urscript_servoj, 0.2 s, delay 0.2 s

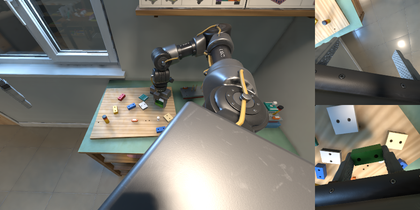R joints 95 71 -112 122 -75 -7 45, 376 -444 108, 0 1 -100, -100 -9 0, 55. L joints 147 -5 -143 93 -28 54 -169, 518 56 411, 0 0 -100, 0 100 0, 110. Torso joints 831. Base. Head -52 50. Camera 97 -61 662, 39 -50 -77, -79 -62 0
servoj([1.6591, 1.2335, -1.9489, 2.1307, -1.3003, -0.1261, 0.7795]) # right
rq_move(127) # right
servoj([2.5660, -0.0793, -2.4909, 1.6185, -0.4943, 0.9493, -2.9546]) # left
rq_move(0) # left
set_torso([0.831])
set_base([0.000, 0.000, 0.0000])
set_head([-0.9076, 0.8780])

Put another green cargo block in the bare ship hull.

servoj([1.6961, 1.5571, -1.8861, 1.9723, -1.3996, -0.0686, 0.6596]) # right
rq_move(141) # right
servoj([2.5658, -0.0800, -2.4915, 1.6175, -0.4944, 0.9497, -2.9550]) # left
set_base([0.000, 0.000, -0.0001])
